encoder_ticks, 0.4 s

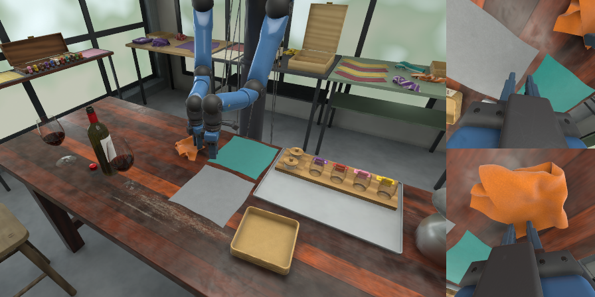R joints -34 20 73 0 -94 55, 481 50 18, 0 0 -100, -37 -93 0, 25. L joints 2 24 83 0 -106 -64, 578 229 101, 0 0 -100, -88 -47 0, 24. Torso joints 721. Base. Camera 1207 756 724, -64 -49 -59, -60 80 -1
1667,2281,2879,2048,983,2679,25,2066,2322,2988,2050,837,1323,24,721,0,0,2048

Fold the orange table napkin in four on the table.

1667,2282,2872,2048,989,2678,16,2066,2322,2988,2050,837,1323,24,721,0,0,2048
